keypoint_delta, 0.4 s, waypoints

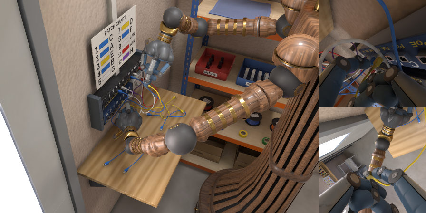R -11 749 1006, -33 85 -42, 93 21 -30, 0, tips 0 20 148, 11 1 180, 0 -25 107, -17 -1 183. L -121 1042 1175, -17 0 99, -99 0 -17, 0, tips 0 -21 146, 20 0 179, 0 25 104, -19 0 178. Base. Camera 1254, 3 66 75, 100 -5 0

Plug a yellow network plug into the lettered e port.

R499500500502500499502500499t500506492i486500492m500499506r513501494 L510500460500500500500500500t500495496i500500500m500501506r499500500 B500500500
